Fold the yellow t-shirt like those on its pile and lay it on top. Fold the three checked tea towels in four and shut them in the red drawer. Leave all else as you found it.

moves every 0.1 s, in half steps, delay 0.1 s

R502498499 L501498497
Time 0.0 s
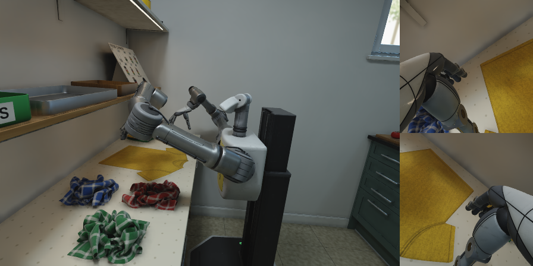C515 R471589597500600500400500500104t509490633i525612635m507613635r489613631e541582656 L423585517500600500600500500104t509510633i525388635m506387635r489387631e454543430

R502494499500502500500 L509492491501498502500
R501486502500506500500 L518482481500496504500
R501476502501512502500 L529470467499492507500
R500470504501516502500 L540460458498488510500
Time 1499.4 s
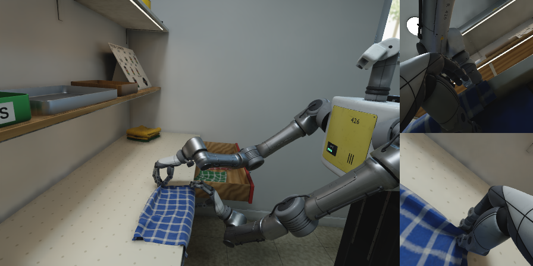C515 R461622470479598501402479504000t516536634i525551635m507553636r488552631e571601511 L498633470401504514503600499084t510499634i525399635m507399635r488398632e584606403

Rt501512496 L491496500
Rt501512496 L490498498
Rt501512497 L490496498
Rt501512497 L493496499
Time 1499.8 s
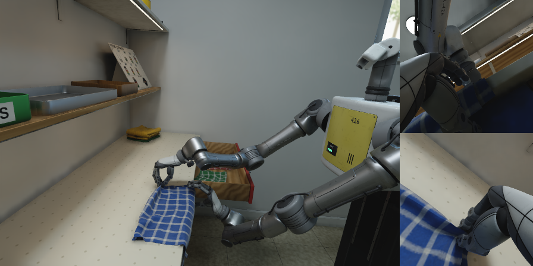C515 R461622470479598501402479504000t516536634i525551635m507553636r488552631e571601511 L496633470401504514503600499084t510499634i525399635m507399635r488398632e584605406

Rt501512497 L497496497
Rt501512496
Rt501512496
Rt501512496
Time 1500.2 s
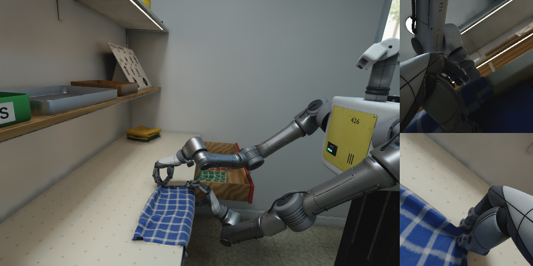C515 R461622470479598501402479504000t516536634i525551635m507553637r488552631e571601511 L494633470401504514503600499084t510499634i525399635m507399635r488398632e584605407

Rt501512497
Rt501512497
Rt501512497
Rt501512496 L505496498
Rt501512496
Rt501512496
Rt501512497
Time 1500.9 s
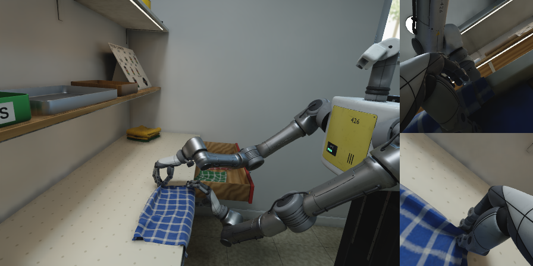C515 R461622470479598501402479504000t516536634i525551635m507553636r488552631e571601511 L495633470401504514504600499084t510499634i525399635m507399635r488398632e584605406

Rt501512497
Rt501512497 L502496499
Rt501512496 L502492499
Rt501512496 L501488497
Rt501512496 L501486497503502501500
Rt501512497 L502486499
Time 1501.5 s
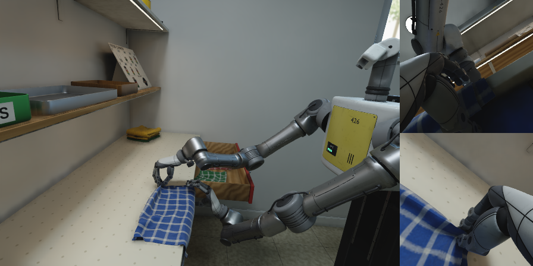C515 R461622470479598501402479504000t516536634i525551635m507553636r488552631e571601511 L494632470401504514504600499084t510499634i525399635m507399635r488398632e583605405

Rt501512497 L504484498
Rt501512497 L503484497
Rt501512496 L504486498
Rt501512496 L506488499
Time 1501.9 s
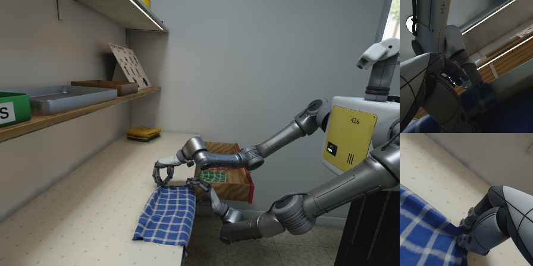C515 R461622470479598501402479504000t516536634i525551635m507553637r488552631e571601511 L495629470401503515503600500084t510499634i525399635m507399635r488398632e581604402

Rt501512496 L510488498
Rt501512497 L510488498
Rt501512497 L510490498
Rt501512497 L512490497
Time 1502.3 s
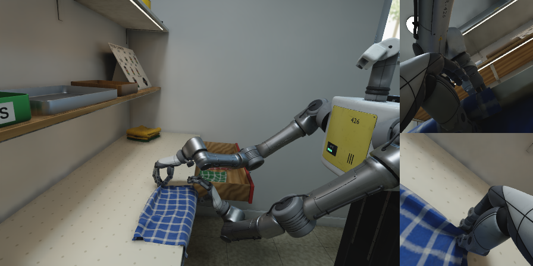C515 R461622470479598501402479504000t516536634i525551635m507553636r488552631e571601511 L496628471401503515503600500084t510499634i525399635m507399635r488398632e580604399

Rt501512496 L512492497
Rt501512496 L513492499
Rt501512496 L513492499
Rt501512497 L513492499
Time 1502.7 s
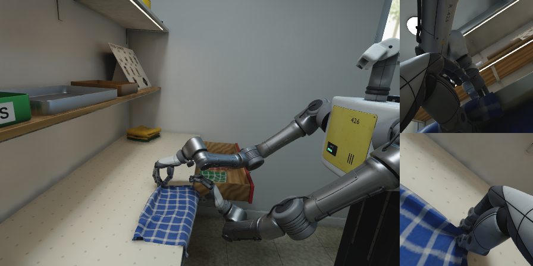C515 R461622470479598501402479504000t516536634i525551635m507553636r488552631e571601511 L498626470401503515503600500084t510499634i525399635m507399635r488398632e579604397

Rt501512497 L510490498
Rt501512497 L510490498
Rt501512496 L510490498
Rt501512496 L510490498
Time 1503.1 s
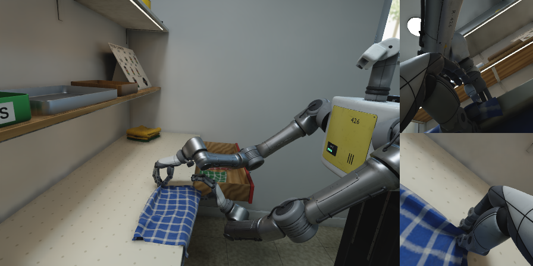C515 R461622470479598501402479504000t516536634i525551635m507553636r488552631e571601511 L500625470401503515503600500084t510499634i525399635m507399635r488398632e579605394

Rt501512496 L510490498
Rt501512497 L508490499
Rt501512497 L508488499
Rt501512496 L508488499
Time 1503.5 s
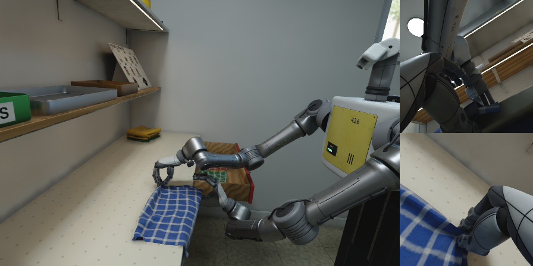C515 R461622470479598501402479504000t516536634i525551635m507553636r488552631e571601511 L502623470401503515503600500084t510499634i525399635m507399635r488398632e578605392

Rt501512496 L508488499
Rt501512496 L506488499
Rt501512497 L506488499
Rt501512497 L505490498
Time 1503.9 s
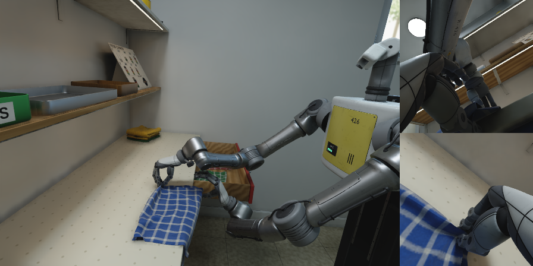C515 R461622470479598501402479504000t516536634i525551635m507553636r488552631e571601511 L503621470401503515503600500084t510499634i525399635m507399635r488398632e578604390

Rt501512496 L504492498
Rt501512496
Rt501512496
Rt501512497
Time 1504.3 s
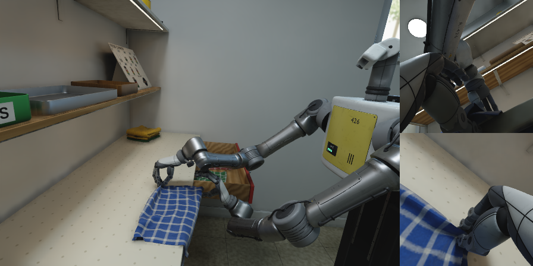C515 R461622470479598501402479504000t516536634i525551635m507553636r488552631e571601511 L503620470401503515503600500084t510499634i525399635m507399635r488398632e577604390

Rt501512497
Rt501512496 Lt500498500i500504500m500503500r500502500
Rt501512496 L503500497t501496500i500505500m500505500r500504500
Rt501512496 L503502497i500505500m500505500r500504500
Rt501512497 L502504499t501496500i500506500m500505500r500504500
Rt501512496 Lt501496500i500505500m500505500r500504500
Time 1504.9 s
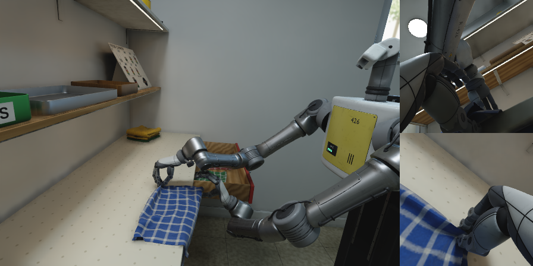C515 R461622470479598501402479504000t516536634i525551635m507553636r488552631e571601511 L503620470401503515503600500075t511495634i525404635m507404635r488402632e577604390

Rt501512496 L502502499t501496500i500505500m500505500r500504500
Rt501512496 L503504497t501496500i500505500m500505500r500505500
Rt501512497 Lt501496500i500505500m500505500r500505500
Rt501512497 L502502499t501495500i500505500m500505500r500505500
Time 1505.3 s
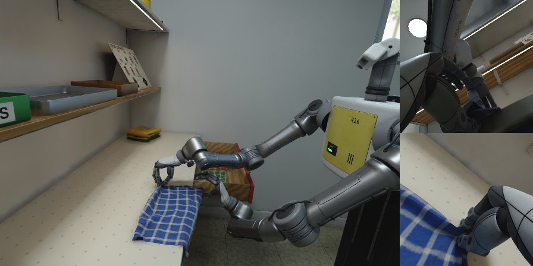C515 R461622470479598501402479504000t516536634i524551635m507553636r488552631e571601511 L504621470401503515503600500064t512491634i525411635m507410635r489408632e578605390

Rt501512497 L502502499t501495500i500505500m500505500r500505500
Rt501512496 L504504498t501495500i500505500m500505500r500505500
Rt501512496 Lt501496500i500505500m500505500r500505500
Rt501512496 L502502499t501496500i500505500m500505500r500505500
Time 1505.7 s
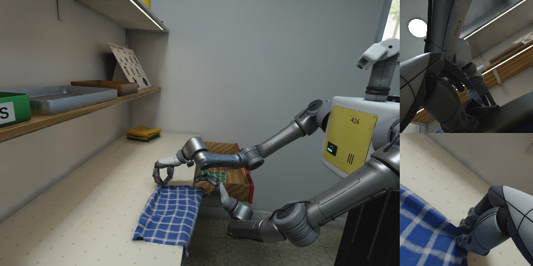C515 R461622470479598501402479504000t516536634i525551635m507553636r488552631e571601511 L504622470401503515503600500051t513485634i525418635m507417635r489414632e578605391

Rt501512497 L502502499t501496500i500505500m500505500r500505500
Rt501512497 L504504498t501496500i500505500m500505500r500505500
Rt501512496 L504504498t501496500i500505500m500505500r500505500
Rt501512496 L502502499t501496500i500505500m500505500r500506500
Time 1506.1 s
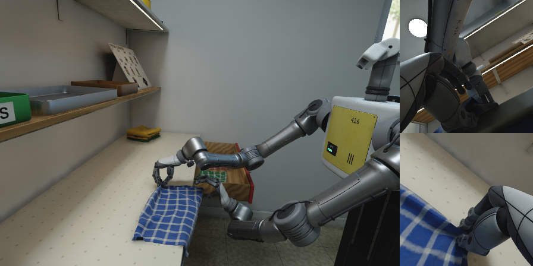C515 R461622470479598501402479504000t516536634i525551635m507553636r488552631e571601511 L504623470401503515503600500040t514480634i525424635m507423635r489420632e579605392

Rt501512496 L502502499t501496500i500505500m500505500r500506500
Rt501512497 L502502499t501496500i500505500m500505500r500506500
Rt501512497 L504502498t501496500i500505500m500505500r500506500
Rt501512496 L503502497t501496500i500505500m500505500r500506500
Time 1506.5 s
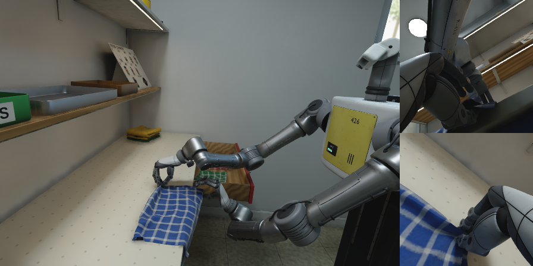C515 R461622470479598501402479504000t516536634i525551635m507553636r488552631e571601511 L504624470401503515503600500029t514476634i525430635m507430635r489428632e579606392

Rt501512496 L501502497t501496500i500505500m500505500r500506500
Rt501512496 L502502499t501496500i500505500m500505500r500506500
Rt501512497 L502502499t501496500i500505500m500505500r500506500
Rt501512497 L504502498t501496500i500505500m500505500r500506500
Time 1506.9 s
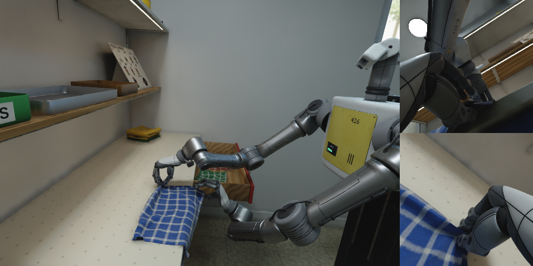C515 R461622470479598501402479504000t516536634i524551635m507553636r488552631e571601511 L504625470401503515503600500018t515471634i525437636m506436635r489436632e580606393

Rt501512497 L504502498t501496500i500505500m500505500r500506500
Rt501512496 L502504499t501496500i500506500m500505500r500506500
Rt501512496 Lt501496501i500506500m500505500r500506500
Rt501512496 L502502499t501496500i500506499m500505500r500506499
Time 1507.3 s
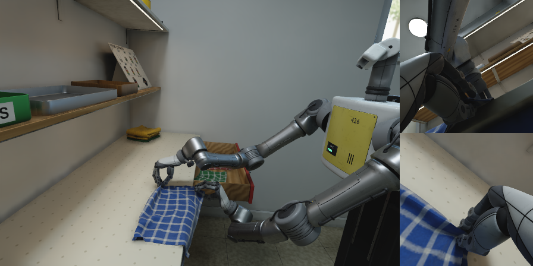C515 R461622470479598501402479504000t516536634i525551635m507553636r488552631e571601511 L504627470401503515503600500007t516466634i525443636m507442635r489443632e580606394

Rt501512497 L504502498t501495500i499505499m500505500r500505499
Rt501512497 L504502498t501494500m500505500
Rt501512497 Lr500501500
Rt501512496 Lt501493499
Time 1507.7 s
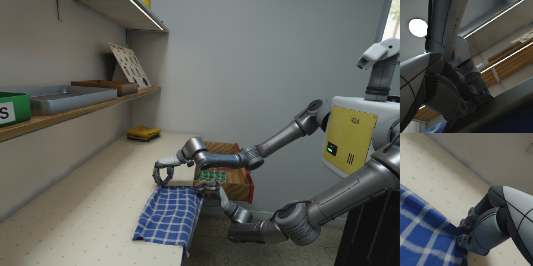C515 R461622470479598501402479504000t516536634i525551635m507553636r488552631e571601511 L504627470401503515503600500000t516463635i525447635m507447636r489449631e581607394

Rt501512496 Lt501492499
Rt501512496 Lt501490498i499504499m500504498
Rt501512497 Lt502483495i498508497m499506497
Rt501512497 Lt503476490i497513494m499509495
Rt501512497 Lt503476491
Rt501512496 Lt503476491
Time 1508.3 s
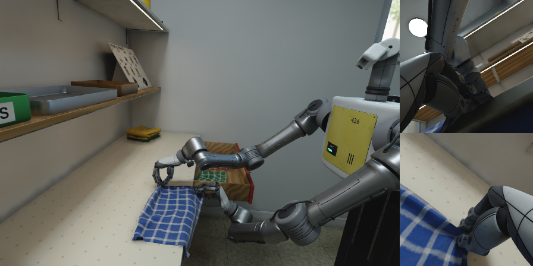C515 R461622470479598501402479504000t516536634i525551635m507553636r488552631e571601511 L504627470401503515503600500000t517461635i525447635m507447637r489449631e581607394

Rt501512496 Lt503476491
Rt501512496 Lt503477491i495511495
Rt501512497 Lt503477491
Rt501512497 Lt503477491
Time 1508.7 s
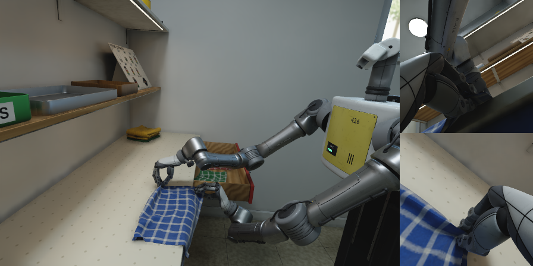C515 R461622470479598501402479504000t516536634i525551635m507553636r488552631e571601511 L504627470401503515503600500000t517460635i526447635m507446637r489449631e581607394

Rt501512497 Lt503477491i496512495
Rt501512496 Lt503477491
Rt501512496 Lt503477491
Rt501512496 Lt503477491
Rt501512497 Lt503477491
R502496499t501512497 L501496497t503477491
R502488499t501512497e495486498 L501488497t503477491e495484502
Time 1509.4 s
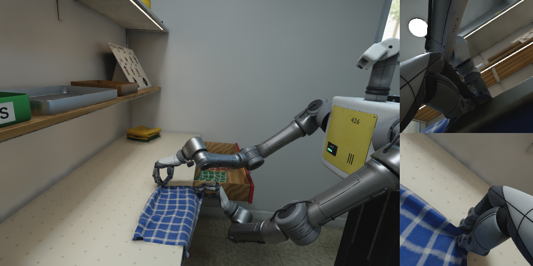C515 R461622470479598501402479504000t516536634i525551635m507553636r488552631e571601511 L504627470401503515503600500000t517460635i523446636m507447637r489449631e581607394

R502474499t501512496e495472498 L502474499t503477491e495470504
R501460497t501512496e497460497 L502460499t503477491e499462503
R504450498t501512496e495454498 L504450498500498500500t503477491e499458498
R504444498t501512496e494452496 L504444498t503477491e496456495
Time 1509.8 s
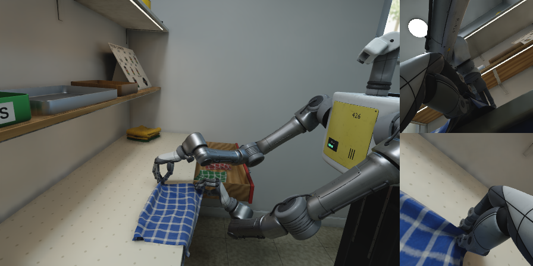C515 R461616470479598501402479504000t516536634i525551635m507553636r488552631e571596512 L504621470401503515503600500000t517460635i523446636m507447637r489449631e580601394

R502450499t501512496e494454496 L502450499t503477491e497456497
R501460497t501512496e496458495 L501460497t503477491e501460502
R502462499t501512497e498458496 L501462497t503477491e502462504
R504458498t501512497e497458497 L502458499500500500500t503477491e501460502
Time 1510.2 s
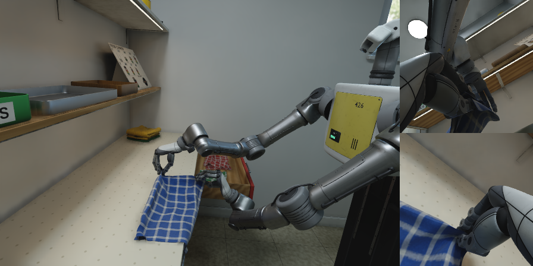C515 R461606470479598501402479504000t516536634i525551635m507553636r488552631e570587512 L504611470401503514503600500000t517460635i523446636m507447637r489449631e579592393

R504456498t501512497e497458497 L504458498t503477491e501460502
R504458498t501512496e496458495 L503460497t503477491e501460502
R502460499t501512496e498458496 L501460497t503477491e502460504
R502458499t501512496e497456497 L502458499t503477491e502460504
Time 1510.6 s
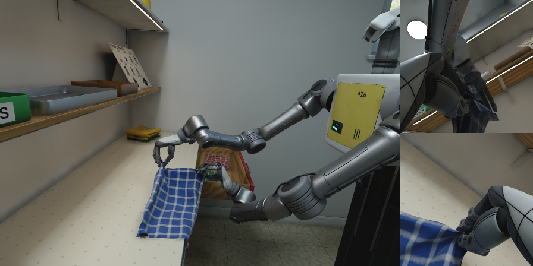C515 R461598470479598501402479504000t516536634i525551635m507553636r488552631e570579512 L504603470401504514504600500000t517460635i523446636m507447637r489449631e579584393

R502458499t501512496e497456497 L504458498t503477491e502460504
R504460498t501512497e498456495 L504460498t503477491e502460504
R503468497t501512497e500460496 L502468499t503477491e505462511
R501478497t501512497e498470496 L502480499t503477491e505474511
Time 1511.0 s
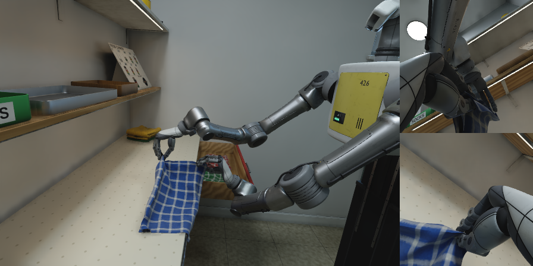C515 R461589470479598501402479504000t516536634i525551635m507553636r488552631e570570512 L504594470401504514504600500000t517460635i523446636m507447637r489449631e579575393

R502492499t501512496e498486496 Lt503477491e503490507
Rt501512496 Lt503477491
Rt501512496 Lt503477491
Rt501512496 Lt503477491
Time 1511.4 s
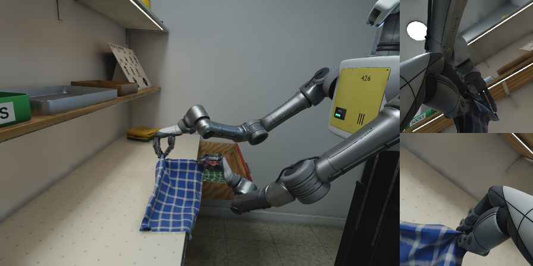C515 R461588470479598501402479504000t516536634i525551635m507553636r488552631e571567512 L504593470401504514504600500000t517460635i523446636m507447637r489449631e580572394

Rt501512497 Lt503477491
Rt501512497 Lt503477491
R502494499t501512497 L503494497t503477491
R504482498t501512496 L503480492498502496500t503477491
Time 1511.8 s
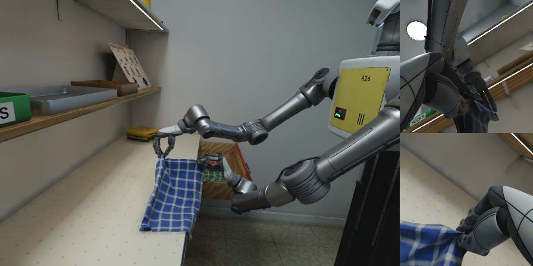C515 R461588470479598501402479504000t516536634i525551635m507553636r488552631e571567512 L504593470401504514504600500000t517460635i523446636m507447637r489449631e580572394

R504468498498502501500t501512496 L503464488498506495500t503477491
R505452498t501512496 L503444483494508492500t503477491
R507440501498504501500t501512496 L504430480493510490500t503477491
R511432504498504501500t501512497 L505420478494514487500t503477491
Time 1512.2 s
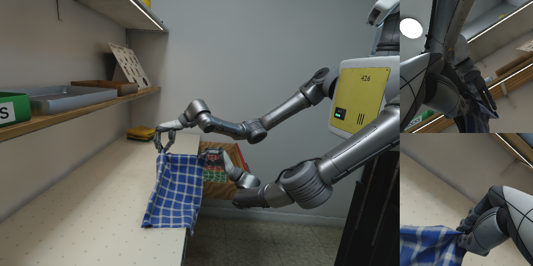C515 R461581470478598500403478505000t516536634i525551635m507553636r488552631e570565512 L504584468402510518509599496000t517460635i523446636m507447637r489449631e575569384

R511432506496504502500t501512497 L508418479493514485500t503477491
R514434507t501512497 L509420481492514486500t503477491e466450430
R516438510498504501500t501512496 L510428482492514488500t503477491e470450439
R517446512496504502500t501512496 L509436487492514488500t503477491e476454447
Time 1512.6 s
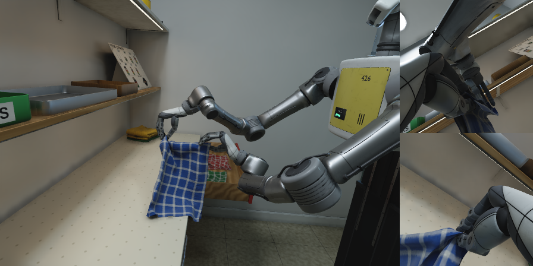C515 R464567472477597499403477508000t516536634i525551635m507553636r488552631e567563513 L506568464406523527520597489000t517460635i523446636m507447637r489449631e568560366

R518454511496504502500t501512496 L510444489492514486500t503477491e481458454
R518462511496504502500t501512496 L510454493492514488500t503477491e484460459
R518470511496506502500t501512496 L511466495493514490500t503477491e486462465
R522478514498508501500t501512497 L512474497490518492500t503477491
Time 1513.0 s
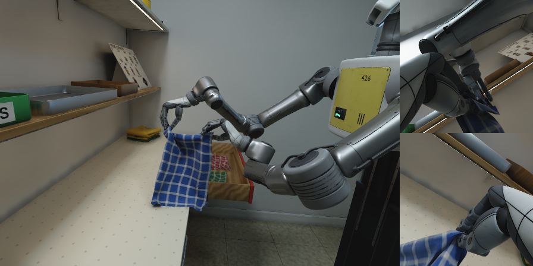C515 R467558474475597496404476513000t516536634i525551635m507553636r488552631e567561515 L508558463412533534528594480000t517460635i523446636m507447637r489449631e564551355

R523480516498510501500t501512497 L514478498488520492500t503477491
R526482519496512502500t501512497 L515480500489520494500t503477491
R530482522496512502500t501512496 L515480500489520494500t503477491
R533482524498512501500t501512496 L516480501487520495500t503477491
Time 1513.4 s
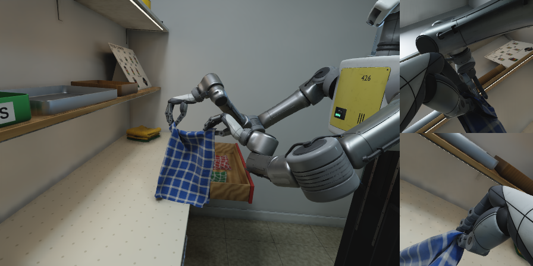C515 R472554478474596496405475521000t516536634i525551635m507553636r488552631e568562516 L511554463420542543530590468000t517460635i523446636m507447637r489449631e561542348

R535484528499512503500t501512496e509506516 L517482503487520495500t503477491
R536486532499512503500t501512496 L519482507487520495500t503477491
R540486535496512502500t501512497 L519484507488520492500t503477491e486448484
R543486536496512502500t501512497 L519486509488520492500t503477491i499514494
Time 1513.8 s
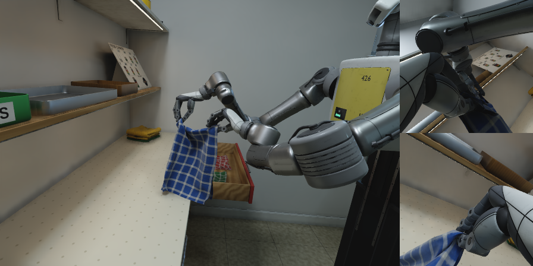C515 R479551485471596497408473530000t516536634i525551635m507553636r488552631e571565519 L514551464429549550527585455000t517460635i523446636m507447636r489449631e559532343

R543488537498512501500t501512497 L520486511486520493500t503477491
R547488540498514501500t501512496 L523486512486520493500t503477491
R548490542498514501500t501512496 L524486513489520494500t503477491i496512495
R550492543498512501500t501512496 L525488517489520494500t503477491
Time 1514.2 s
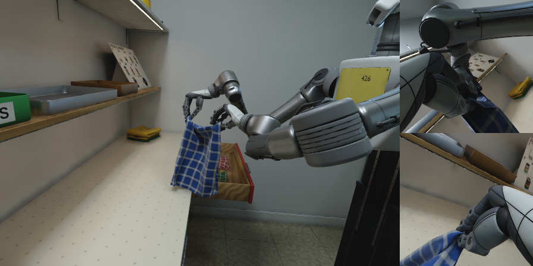C515 R488548493469595497412473539000t516536634i525551635m507553636r488552631e576568522 L519549467439558554524579443000t517460635i527448635m507447637r489449631e556522340

R552492547496512502500t501512496 L524490518486520493500t503477491
R555494548496512502500t501512497e532514527 L525490522486520493500t503477491e486452508
R555494549498512501500t501512497 L528492522488520492500t503477491e487456515
R552496547499510503500t501512497 L527494521489518494500t503477491e490468516
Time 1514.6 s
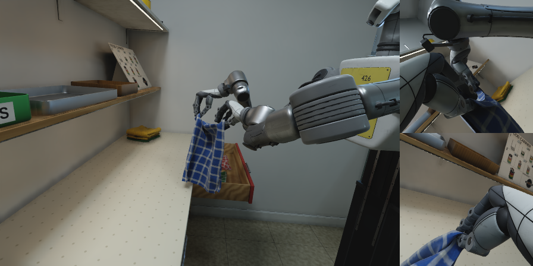C515 R499547504467594497416472547000t516536634i525551635m507553636r488552631e583572527 L524548471450566556519572433000t517460635i526448635m507447637r489449631e554513341

R547498540498510501500t501512496 L522494519489516496500t503477491
R536498530500508500500t501512496 L517494514492512497500t503477491
R524498520500506500500t501512496 L513496509495508498500t503477491
R513498509t501512496 Lt503477491
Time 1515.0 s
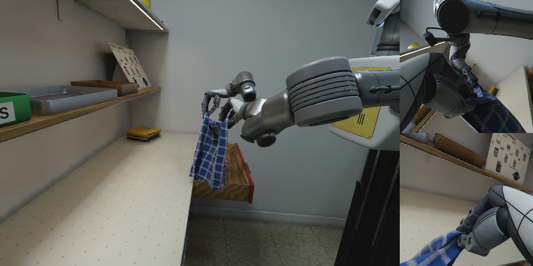C515 R508547512466594499420472553000t516536634i525551635m507553636r488552631e589575532 L529547476458571556513566426000t517460635i526448635m507447637r489449631e552506344

Rt501512497 L504498500499502498500t503477491
R504496498t501512497 Lt503477491
Rt501512497 Lt503477491
Rt501512496 Lt503477491
